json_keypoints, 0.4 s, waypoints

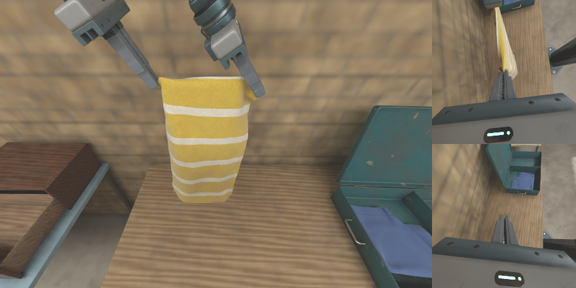R 525 -102 675, 15 -58 -80, -98 0 -18, 3. L 523 150 696, 16 -37 -91, -98 0 -18, 3. Base. Head 0 42. Camera 140 2 845, 74 0 -67, 0 -100 0
{"right": {"points": [507.9, -33.1, 771.4, 536.7, -102.1, 676.9, 514.1, -102.2, 672.9]}, "left": {"points": [503.2, 195.0, 805.3, 511.5, 150.1, 693.8, 534.3, 150.2, 697.8]}, "base": [0.0, 0.0, 0.000], "head": [0.000, 0.732]}

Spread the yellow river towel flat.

{"right": {"points": [525.6, -33.3, 768.4, 553.0, -102.3, 673.6, 533.3, -102.4, 670.0]}, "left": {"points": [521.2, 193.5, 802.7, 530.7, 150.0, 690.8, 551.3, 150.1, 694.4]}, "base": [-0.4, 0.1, 0.000], "head": [0.001, 0.734]}
